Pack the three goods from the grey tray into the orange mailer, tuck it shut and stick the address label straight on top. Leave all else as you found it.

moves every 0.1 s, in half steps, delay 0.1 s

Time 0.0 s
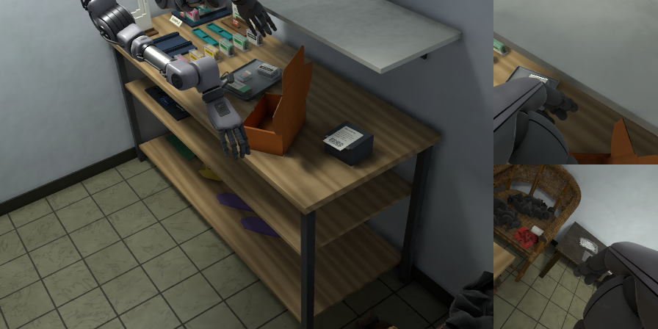C539 R478754582500600500556500417096t515488623i526605624m505606625r484606622l460602603e396686644 L509721692549576458488458410096t515512623i526395624m505394625r484394622l460398603e422702735

hold
R500504500 L500504500
R500516500e500516500 L500514500e500516500
R500530500e500532500 L500530500e500532500
R498544501e500542500 L500544500e500542500
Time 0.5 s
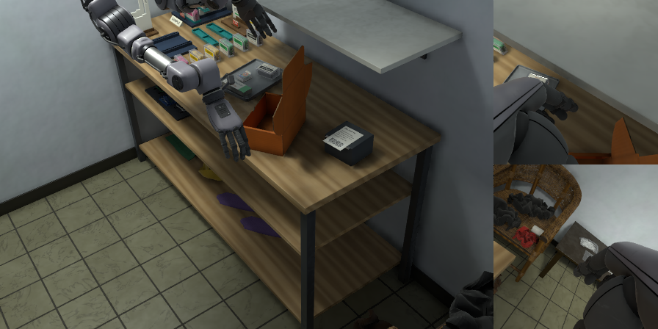C539 R478757582500600500556500417096t515488623i526605624m505606625r484606622l460602603e396689643 L509724691549576458488458410096t515512623i526395624m505394625r484394622l460398603e422705735

R500552500e500540496 L500552500e498542505
R499554498e500542496 L500554500e498544505
R500546500e501542497 L500546500e499544503
R500540500e500542500 L500542500e500542500
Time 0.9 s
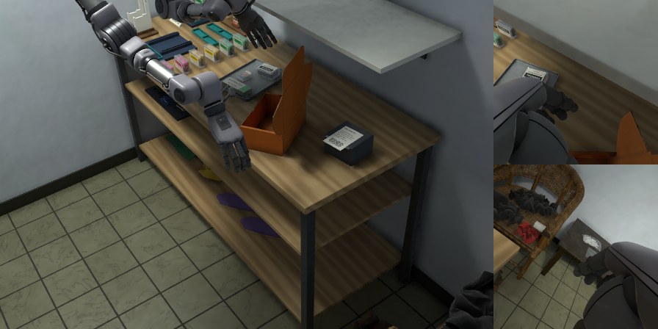C539 R478768582500600500556500417096t515488623i526605624m505606625r484606622l460602603e396698643 L509734691549576458488458410096t515512623i526395624m505394625r484394622l460398603e422714736

R500540500e501542502 L500540500e500542500
R500540500e501542502 L500540500e500542500
R500542500e500544500 L500540500e500542500
R500542500e500542500 L500540500e500542500
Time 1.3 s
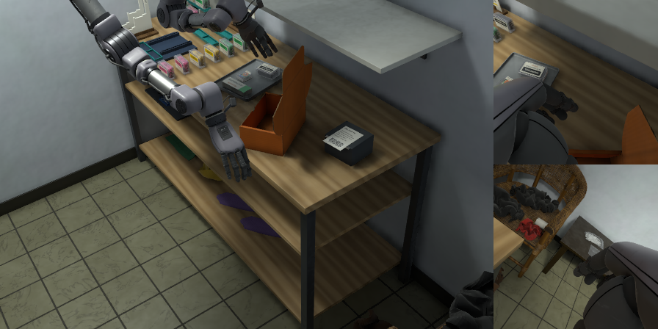C539 R478776582500600500556500417096t515488623i526605624m505606625r484606622l460602603e396706643 L509743691549576458488458410096t515512623i526395624m505394625r484394622l460398603e422723736

R500540500e500544500 L500540500e500542500
R500536500e499544503 L500536500e501544497
R500526500e499542507 L500526500e502540495
hold
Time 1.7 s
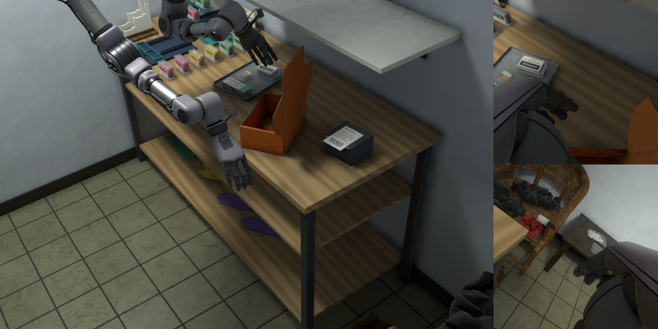C539 R478784582500600500556500417096t515488623i526605624m505606625r484606622l460602603e396715643 L509750692549576458488458410096t515512623i526395624m505394625r484394622l460398603e422732735

hold
hold
hold
hold
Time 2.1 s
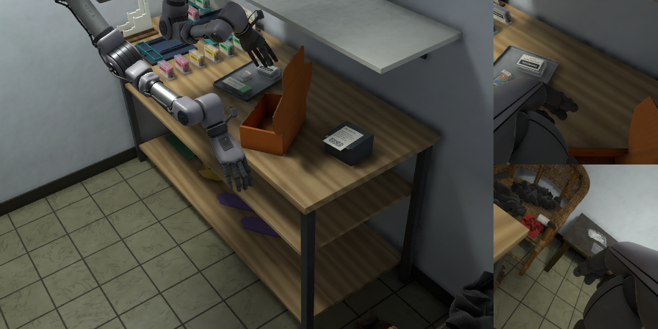C539 R478784582500600500556500417096t515488623i526605624m505606625r484606622l460602603e396716644 L509750692549576458488458410096t515512623i526395624m505394625r484394622l460398603e422732735

hold
B503496505
B508490513
B514482522
B520476530
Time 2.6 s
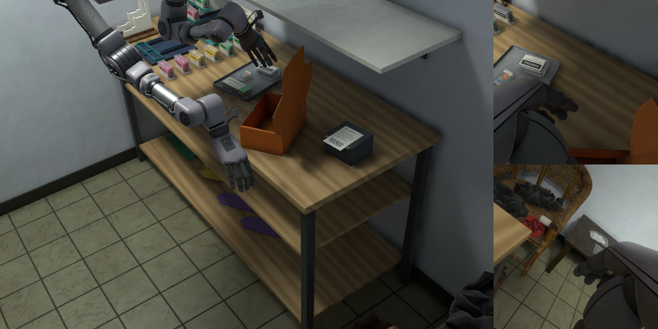C539 R481784580500600500559500419096t515488623i526605624m505606625r484606622l460602603e396716639 L508750691551576460491458410096t515512623i526395624m505394625r484394622l460398603e420732732

B525470538
B531464546
B535460552
B539456558
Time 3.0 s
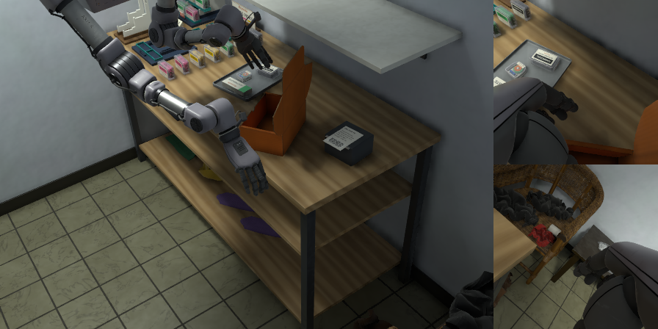C539 R492784575500600500569500427096t515488623i526605624m505606625r484606622l460602603e401716623 L505751688555576466502458409096t515512623i526395624m505394625r484394622l460398603e413732717

B543452563
B546448568
B547447569
B548446571
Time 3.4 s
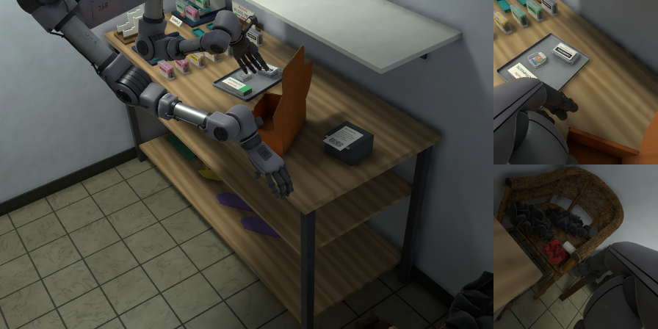C539 R510784569500600500581500442096t515488623i526605624m505606625r484606622l460602603e411716599 L501751683561576477519458411096t515512623i526395624m505394625r484394622l460398603e405732694

B549446572
B548447570
R501500504 B547448569
B545449567
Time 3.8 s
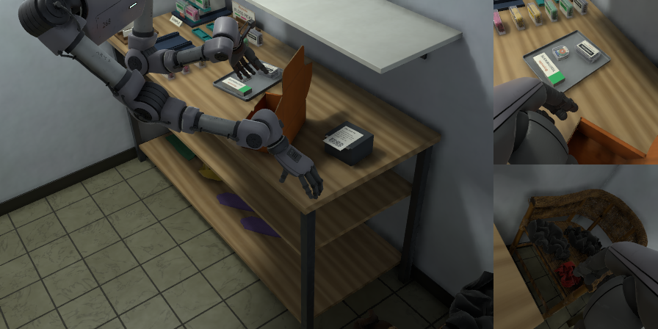C539 R531784567500600500592500460096t515488623i526605624m505606625r484606622l460602603e428716576 L498751677564576490537458417096t515512623i526395624m505394625r484394622l460398603e402732668

B543452563
B540455559
B536459553
B530465546
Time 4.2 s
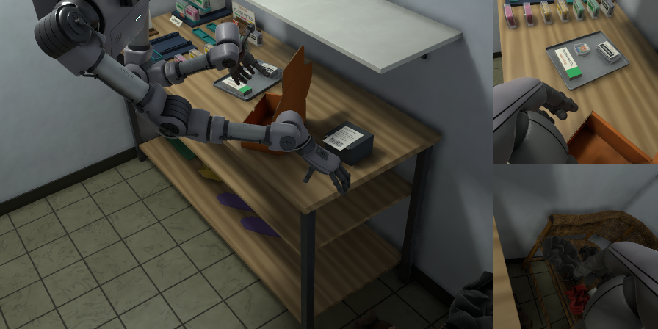C539 R548784568500600500597500476096t515488623i526605624m505606625r484606622l460602603e445716560 L498750671565576501551458425096t515512623i526395624m505394625r484394622l460398603e404732646

B525470539
B520476532
B515482522
B509489514
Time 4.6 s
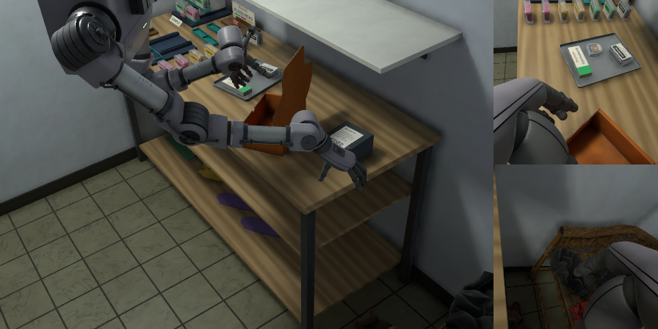C539 R557784571500600500599500486096t515488623i526605624m505606625r484606622l460602603e456716552 L497751668564576508558458430096t515512623i526395624m505394625r484394622l460398603e406732634

hold
hold
hold
hold
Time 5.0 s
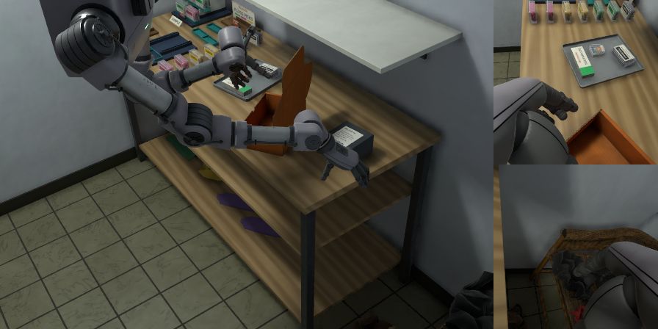C539 R558784572500600500599500487096t515488623i526605624m505606625r484606622l460602603e457716552 L497751668564576508559458431096t515512623i526395624m505394625r484394622l460398603e407732633

hold
hold
R499500498
R502502488501506497500t500503501i500497501m500496500r500496500l501497501 L501502502501506502500t500497501i500503501m500504500r500504500l501503501
R505506474500512494500t500507501i499493501m500493500r501493500l501495503 L500506506503512503500t500493501i499507501m500507500r501507500l501505503
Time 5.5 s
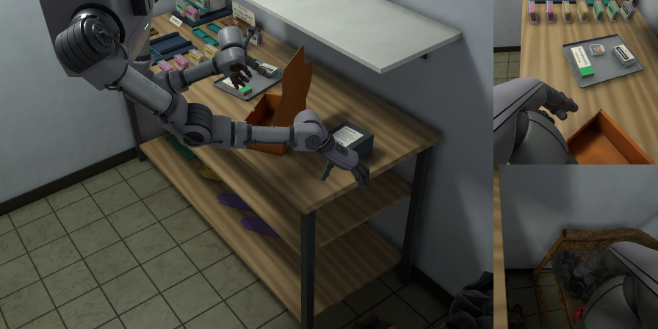C539 R558784571500600500599500486096t515488623i526605624m505606625r484606622l460602603e456716552 L497751668564576508559458431096t515512623i526395624m505394625r484394622l460398603e407732633

R506510455500520489500t500510501i499490501m500490500r501491500l501493503 L500512511506520504500t500490501i499510501m500510500r501510500l501507503
R506512435502526484500t500511500i499490500m500490500r501490500l501495503 L501516513509528505500t500490500i499510500m500510500r501510500l501506503
R504514423503532480500t500510500i499491500m500489500r501490500l501495502 L501516513510534504500t500490500i499509500m500511500r501510500l501505502
R501516422502534478500t500510500i499491500m500489500r501489500l501494502 L503514514510536504500t500490500i499509500m500511500r501510500l501506502
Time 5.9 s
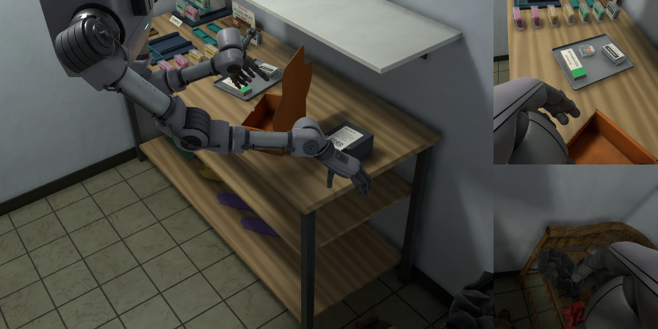C539 R560786561509600501595491471078t515501624i525593626m505594625r485594622l462594607e453719548 L497753670562578502548464420078t515500624i525407626m505406625r485406622l462406607e402732639

R496514426504532477500t500510500i499490500m500489500r501490500l502492502 L503514512511536506500t500489500i499510500m500511500r501510500l502508502
R492514426504530477500t500511500i499490500m500490500r501489500l502491502 L503514512511536506500t500489500i499510500m500510500r501511500l502509501
R486512428504530477500t500511500i499490500m500490500r501490500l502490501 L501514508509536507500t500489500i499510500m500510500r501511500l502509501
R481512430506530476500t500510500i499490500m500489500r501489500l502490500 L502512510511536506500t500490500i499510500m500510500r501510500l502509500
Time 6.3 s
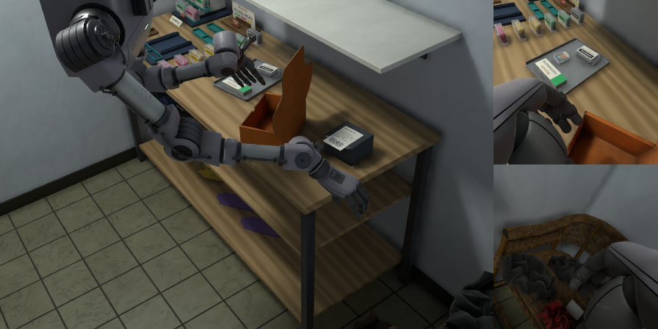C539 R559789545525597499584478450052t515513624i523580626m505580625r486580622l464584610e447723543 L497756672558581492526472408052t515487624i523420626m505420625r486420622l464417609e397731647

R472514436507530474500t500509500i499489500m500489500r501489500l502490500 L504510509511536506500t500497500i500505500m500505500r500505500l502510500
R465514439507530474500t500508500i499494500m500495500r500495500l502490500 L502510506511534506500t500498500i500504500m500504500r500503500l501504500
R456514444507530474500t500503500i500496500m500496500r500496500l501496500 L504510505511534506500t500501500m500501500l501503500
R451512448507528474500t500503500l501496500 L504510505510534504500t500492499i500506499m500503500
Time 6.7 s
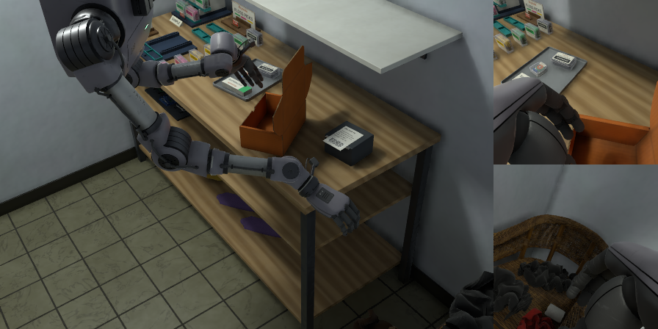C539 R554791531542591497565467432030t515524624i522569626m505569625r487569622l467571610e438728541 L498759673551585484502480402038t515481624i523428626m505428625r487427622l466426609e393729654

R443512454507528474500t500505499i500495499m500497500 L503508503510536504500t500499500i500501500m500501500l500501500
R434510458509528473500t500501500i500499500m500499500l500499500 L501508502510536504500t500498500i500501500l500501500
R427504462509526473500l500499500 L503508503512534504500t500501500i500498500m500499500
R422500462508526471500t500499500m500501500 L503508503512534504500
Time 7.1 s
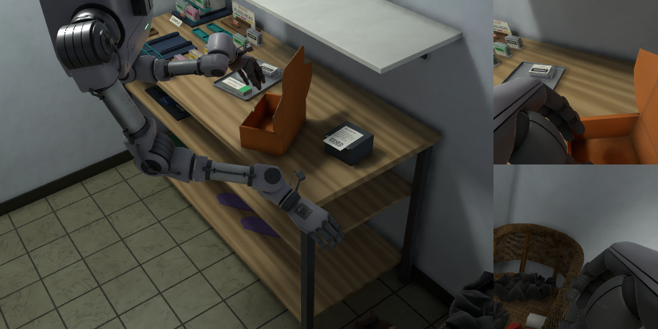C539 R542793522558581492544461419024t515527624i522566626m505567625r487567622l467569610e424732543 L498761674543588479478488403033t515478624i523430626m505429625r487428622l467427609e390727662

R416494462507524469500i500501500 L504508500513536506500
R412488464508522467500 L504508500512536504500i500499500
R416478462510514466500 L502508499512536504500
R422470460510506466500 L502508499512536504500
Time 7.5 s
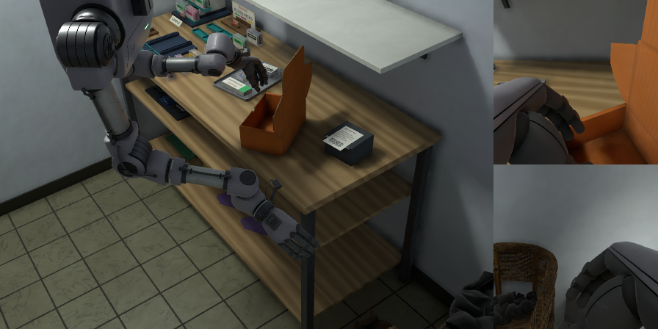C539 R525790514573567487522459411026t515527624i522567626m505567625r487567622l468568610e407734545 L499763674534591477454495411034t515478624i523429625m505429625r487428622l467428609e389725669

R432462460512496465500 L504506500512536504500
R449460469515486468500 L504506499512534502500
R465462477516478474500 L504506499512534502500
R474464484515472479500 L502508499513534501500
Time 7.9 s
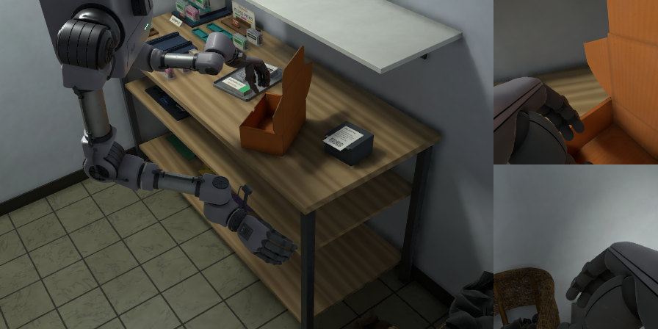C539 R512782507587549497518464408026t515527624i522567626m505567625r487567622l468568610e391733538 L499764674526594478433501426034t515478624i523429625m505429625r487428622l467428609e388722676

R483464494515468483500 L503508501513536501500
R486466501516466487500 L503508501513536501500
R488466507516466491500 L503506501513536501500
R489468511517464493500 L502506499513536499500
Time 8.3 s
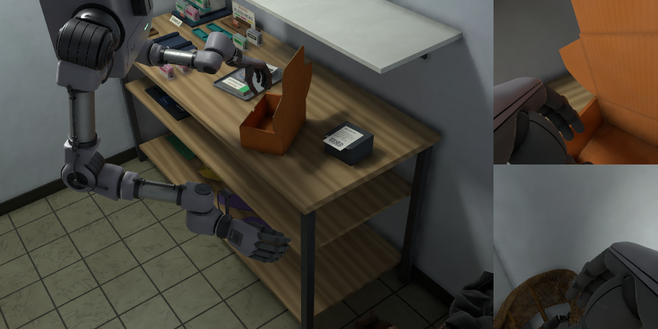C539 R509775507589539523535471411026t515527624i522567626m505567625r487567622l468568610e382731526 L499766674520596481416507446034t515478624i523429625m505429625r487428622l467428609e388719683

R489470515516464496500 L500506500511534500500
R488472520514464497500 L501508502511534500500
R487470522513462499500 L501508502513536499500
R484472524513462501500 L500508504512536497500
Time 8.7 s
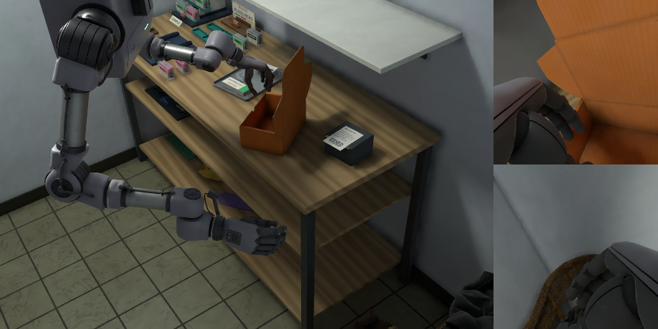C539 R506768511581533549556479420026t515527624i522567626m505567625r487567622l468568610e378727515 L499768674515598485405510470034t515478624i523429625m505429625r487428622l467428609e389715690

R482472524514464503500 L498508505510536498500
R477472529513462506500 L496510506510536498500
R477472529511462506500 L496510506511536496500
R472474528512464508500 L494512507511536496500
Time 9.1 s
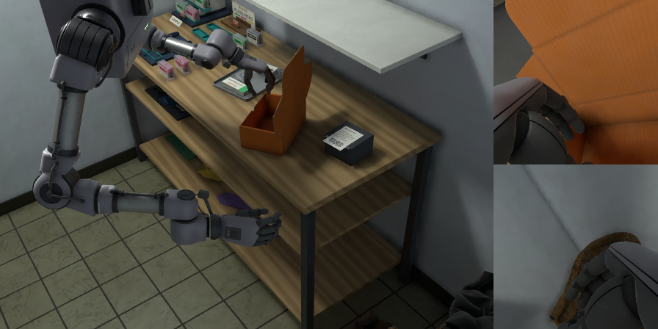C539 R501762518564529571576488436026t515527624i522567626m505567625r487567622l468568610e376722504 L499769675514598489401513497034t515478624i523429625m505429625r487428622l467428609e390709698

R470476527512464508500 L493512509509536496500
R469478525510466509500 L491512514507536497500
R477480518507474508500 L490512517507536495500
R484488513504484505500 L487514520507532495500
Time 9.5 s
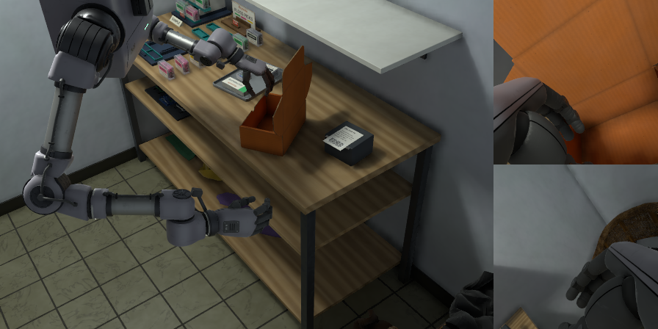C539 R494757524543527586590498456026t515527624i522567626m505567625r487567622l468568610e375717495 L497772678514599493404516524034t515478624i523429625m505429625r487428622l467428609e393702707

R490494508503490503500 L486512519505526496500
L489508515503516497500
L497504508501508497500
L499502503
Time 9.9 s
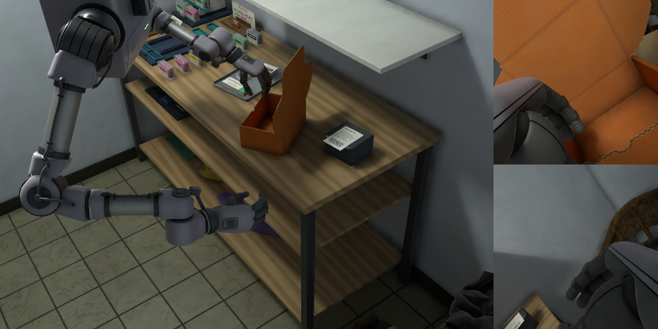C539 R492756525537526589592501462026t515527624i522567626m505567625r487567622l468568610e375716493 L495774681516598493410518540034t515478624i523429625m505429625r487428622l467428609e395696713

hold
hold
L499516498
L499532498
L499544496498498501500
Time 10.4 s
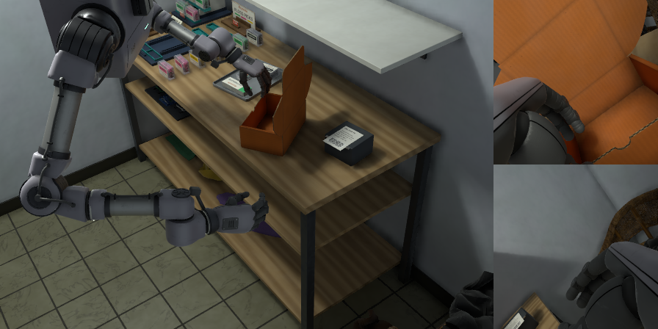C539 R492756525537526589592500462026t515527624i522567626m505567625r487567622l468568610e375717493 L495776681516598493410518540034t515478624i523429625m505429625r487428622l467428609e394700710

L500548496t500499500i500502500m500502500r500502500l500502500
L501546497t500496500i500505500m500505500r500505500l501505500
L501536497m500505500r500505500
L500520500t500496500i500505500m500505500r500505500l501505500
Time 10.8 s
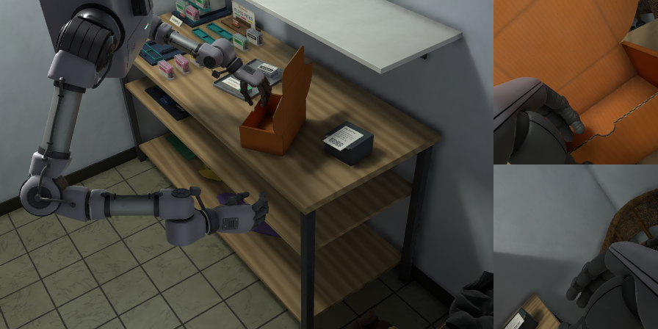C539 R492756525537526589592500462026t515527624i522567626m505567625r487567622l468568610e375717493 L495786680516598492410518539029t515475624i522432625m505432625r487431622l467431609e394707703

Lt500497500i500505500m500505500r500505500l501505500
L501500502t500497500i500505500m500505500r500505500l501505500
Lt500497500i500505500m500505500r500505500l501505500
Lt500496500i500505500m500505500r500505500l501505500
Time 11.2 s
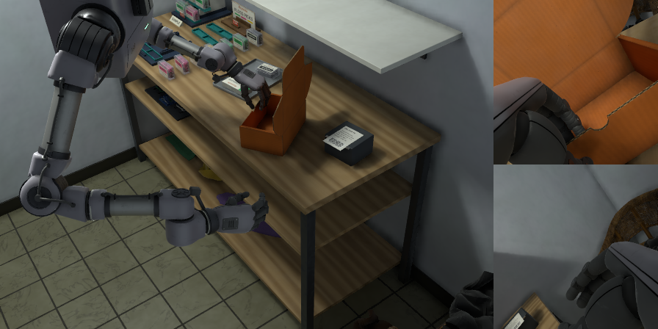C539 R492756525537526589592500462026t515527624i522567626m505567625r487567622l468568610e375717493 L495788680516598493410518539019t515472624i522438625m505438625r488437622l469437609e394708702

Lt500496500i499505500m500505500r500505500l501506500
Lt500496500i499506500m500505500r500505500l501506500
Lt500496500i499506500m500505500r500505500l501506500
Lt500496501i499506500m500506500r500505500l501505500
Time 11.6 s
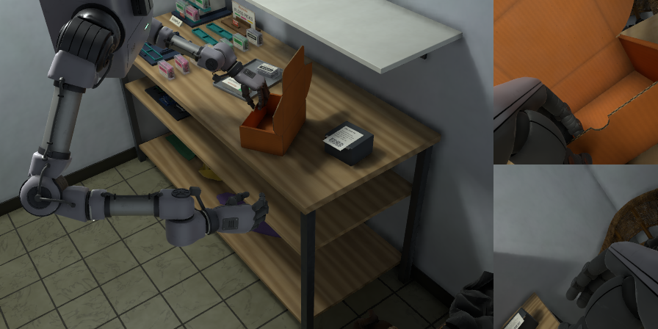C539 R492756525537526589592500462026t515527624i522567626m505567625r487567622l468568610e375717493 L495787680516598493410518539007t515467624i521445626m505444626r488444622l470444610e394708702

Lt500496500r500505500l500501500
L500500500t500495500
L500500500500498500500t500493498i500505498m500502499r500504500l500502499
L499500498500496500500t501483494i499510496m500505497r500503499
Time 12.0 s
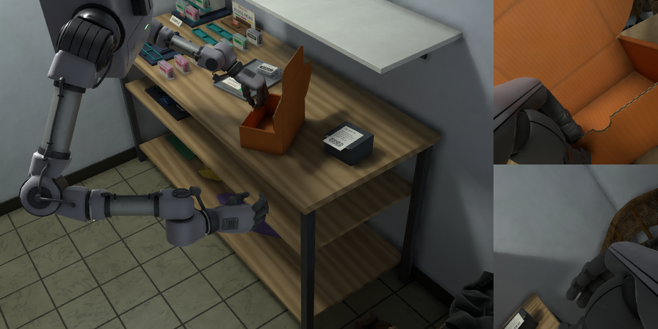C539 R492756525537526589592500462026t515527624i522567626m505567625r487567622l468568610e375717493 L495787680516598493410518539000t515464625i521449626m505448626r489448622l471446610e394708702

L496500495500492500500t503474488i499515493m500507495r500505498
L494500491500486500500t504472487i499516493m500508496r500506497
L492500486500478500500t504472487i499517492r500505498
L491500482500472500500
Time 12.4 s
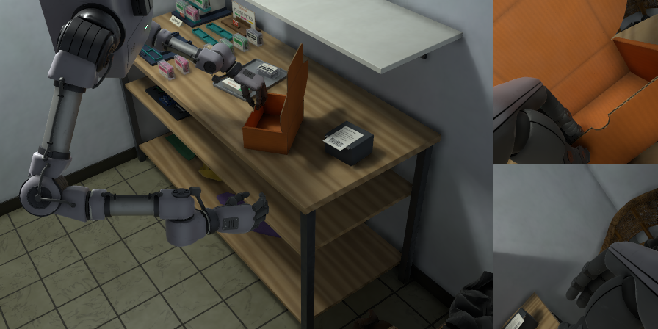C539 R492756525537526589592500462026t515527624i522567626m505567625r487567622l468568610e375717493 L494787679516598494407517533000t515462624i521449626m505450625r489450622l471448609e390711697

L489500478500468500500t503473488m500508496
L489500477502466499500
L490500474502464499500
L491500471500464500500
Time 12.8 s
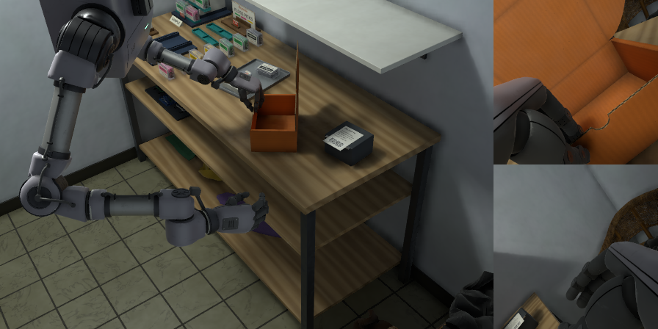C539 R492756525537526589592500462026t515527624i522567626m505567625r487567622l468568610e375717493 L492787675517599498402517510000t515462624i521450626m505450625r489450622l471448609e384717682

L493500471500464500500
L494500470499464498500
L496500469499464498500
L497500471500468500500
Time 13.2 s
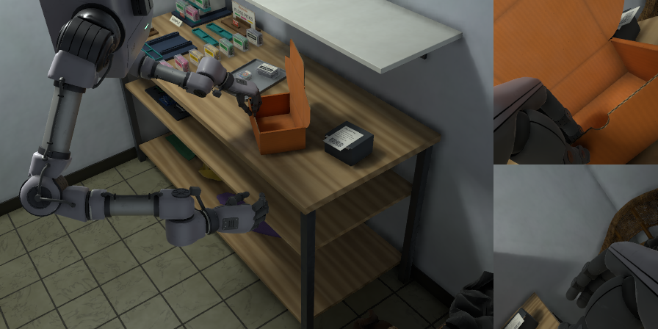C539 R492756525537526589592500462026t515527624i522567626m505567625r487567622l468568610e375717493 L490787669517598502403517485000t515462624i521450626m505450625r489451622l471448609e381722665

L499500475502470499500
L501500480502476499500
L500500485500482500500
L501500491500488500500
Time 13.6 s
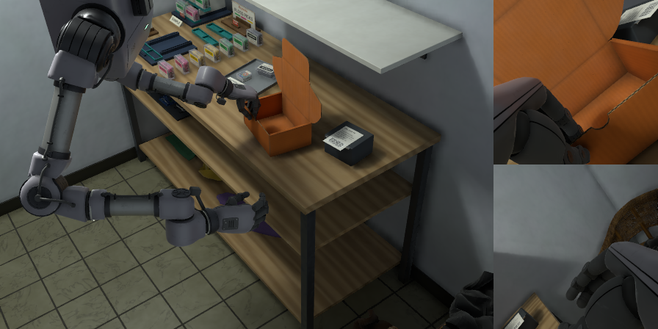C539 R492756525537526589592500462026t515527624i522567626m505567625r487567622l468568610e375717493 L490787664517598506408518466000t515462624i521450626m505450625r489451622l471448609e381724653

L500500496500494500500t502486495i499509497m500504498r500502499
Lt500499500i500500501m500501500r500501500
Lt500501500m500499500r500499500l500499500
Li500498500
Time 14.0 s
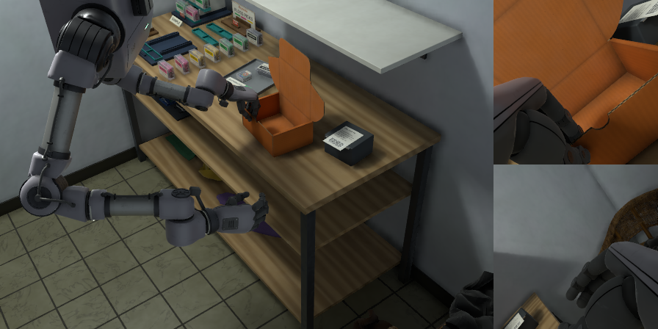C539 R492756525537526589592500462026t515527624i522567626m505567625r487567622l468568610e375717493 L490787663516598507409518462000t515464625i521449626m505450626r489450622l471448609e381725651

Lt500500499i500496501m500499500r500498500l500498500
Li500498500m500498500r500498500l500498500
Lt500503500i501494500m500495500r500495500l499495500
Lt500507500i501486499m500490500r499489500l499494500
Lt500510500i501486498m500488500r499491500l498491500
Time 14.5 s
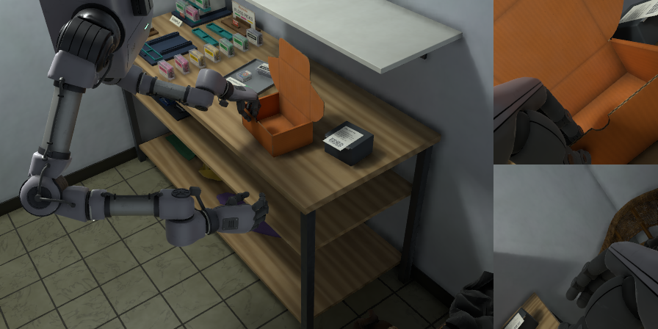C539 R492756525537526589592500462026t515527624i522567626m505567625r487567622l468568610e375717493 L490787663516598507409518462006t515467624i521446626m505445625r489446622l470444609e381725651

Lt500510500i501487499m500487500r499490499l497488501
Lt500506500r499491500
Lt500502500i500497501l499494500
Lt500499500
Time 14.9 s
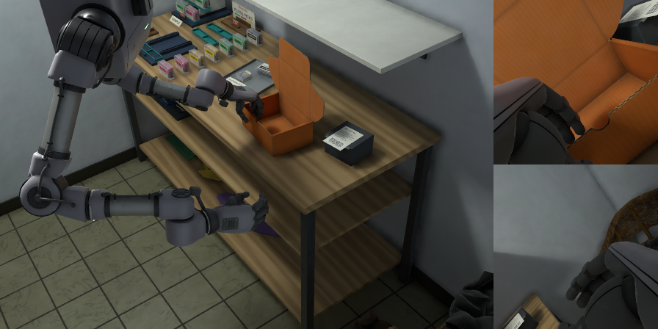C539 R492756525537526589592500462026t515527624i522567626m505567625r487567622l468568610e375717493 L490787663516598507409518462031t515477624i523430625m505431625r487433622l467431610e381725651

hold
hold
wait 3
L500486500
L499472503t500501500i500499500m500499500r500498500l500498500
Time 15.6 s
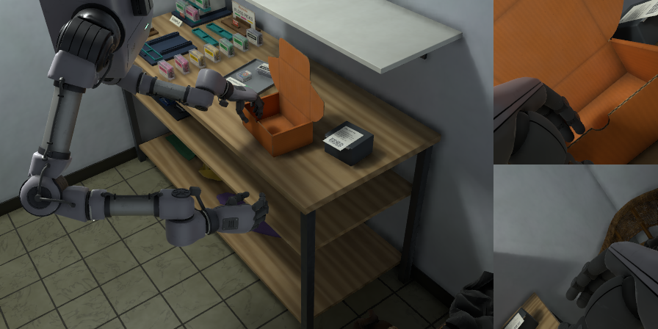C539 R492756525537526589592500462026t515527624i522567626m505567625r487567622l468568610e375717493 L490787663516598507409518462030t515476624i522430626m505431625r487431622l467430609e381725651

L496466512501498502500t500505500i500495500m500495500r499494500l499495500
L490468528502494506500t500508500i501492500m500492500r499492500l498492500
L483470554505490507500t500511500i501490500m500490500r499490500l498492500
L475472579507488508500t500510500i501491500m500491500r499491500l498491500
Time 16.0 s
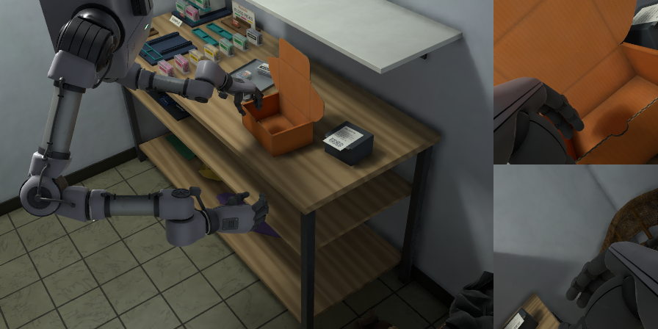C539 R492756525537526589592500462026t515527624i522567626m505567625r487567622l468568610e375716493 L488780669513599508410516459046t515483624i523422626m505422625r486422622l465422609e379723657

L475478594510486509500m500494500
L477486598511484511500
L482498600511484511500
L484508601508482510500
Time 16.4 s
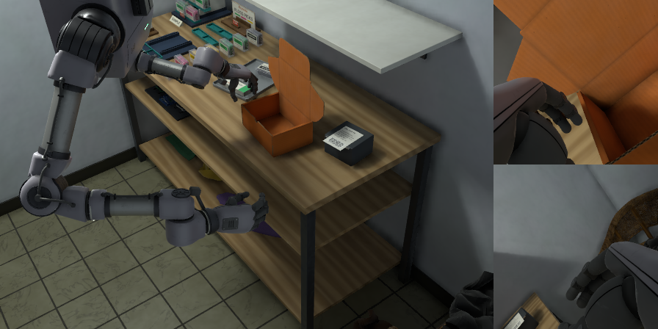C539 R492756525537526589592500462026t515527624i522567626m505567625r487567622l468568610e375716493 L483777689505599516414512451058t515490624i524417626m505417625r486417622l464416609e380716680

L490518599504482509500
L491524601502484510500
L491526601501486508500
L488524600499488507500
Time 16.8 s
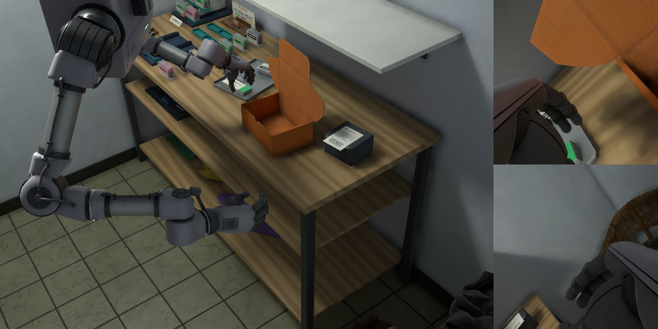C539 R492756525537526589592500462026t515527624i522567626m505567625r487567622l468568610e375716493 L480782711497598517420508441058t515490624i524417626m505417625r486416622l464416609e386706700

L487524598498488505500
L487520598498490505500
L483520597496490506500
L483516593496492506500
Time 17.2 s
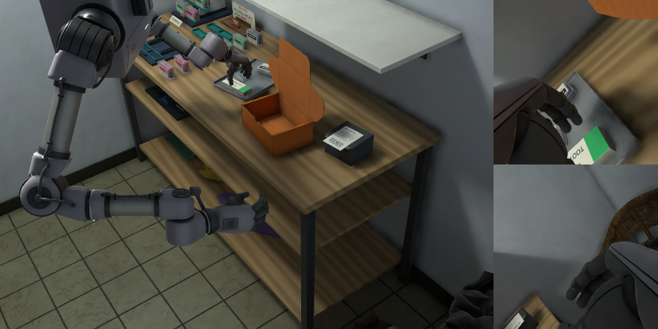C539 R492756525537526589592500462026t515527624i522567626m505567625r487567622l468568610e375716493 L477786731491599514424502435058t515490624i524417626m505417625r486416622l464416609e393695713

L488512567500494504500
L491508542501494504500
L496506517501496502500
hold
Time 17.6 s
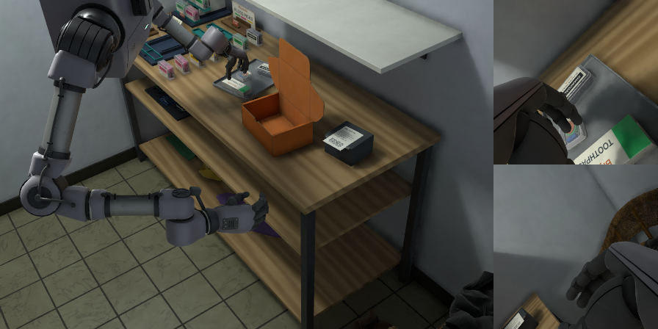C539 R492756525537526589592500462026t515527624i522567626m505567625r487567622l468568610e375717493 L475788741488598513427500432058t515490624i524417626m505417625r486416622l464416609e396692716

L500500500
hold
L500502500
L501512502
L501524502
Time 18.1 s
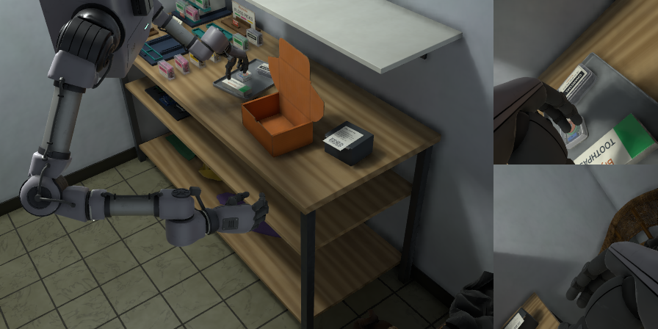C539 R492756525537526589592500462026t515527624i522567626m505567625r487567622l468568610e375717493 L475789741488598513427500432058t515490624i524417626m505417625r486416622l464416609e396693715

L501536504
L503544503
L503540503
L501532502t500497500i500501500m500502500r500502500l500502500
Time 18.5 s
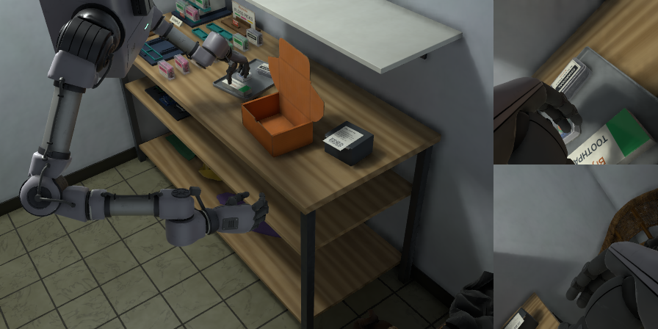C539 R492756525537526589592500462026t515527624i522567626m505567625r487567622l468568610e375717493 L475796742488598513427500432058t515490624i524417626m505417625r486416622l464416609e397703709

L500526500t500493500i500504500m500505500r500505500l501505500
L500520500m500505500l501505500
L499514498500502500500t500495500i500505500m500505500r500505500l501505500
L499506498t500496500i500505500m500505500r500505500l501505500
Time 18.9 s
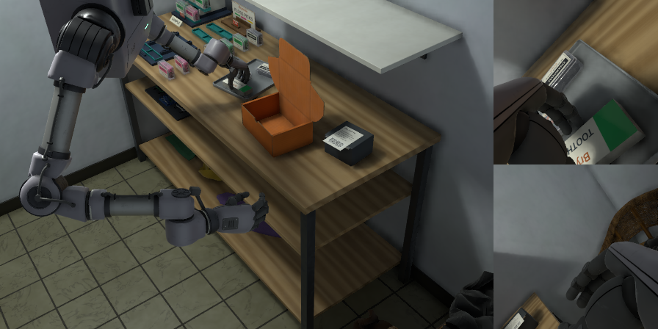C539 R492756525537526589592500462026t515527624i522567626m505567625r487567622l468568610e375717493 L475801742488598513427500432048t515484624i523420626m505421625r486421622l465421609e398707705

L497502499t500496500i500505500m500505500r500505500l501505500
L497500499t500496500i499506500m500505500r500505500l501505500
L497500497t500500499i500501500m500501500r501506500l501505500
Lt500494499i500503499m500501499r500501500
